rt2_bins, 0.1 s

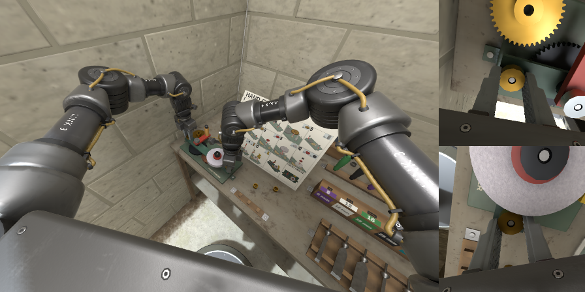R 484 47 66, 0 0 -100, 100 -2 0, 26. L 629 293 66, 0 0 -100, -47 -88 0, 26. Base. Camera 127 16 623, 64 14 -76, 21 -98 0

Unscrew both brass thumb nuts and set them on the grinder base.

0 128 128 128 126 127 135 255 128 128 128 128 128 139 255 128 128 128
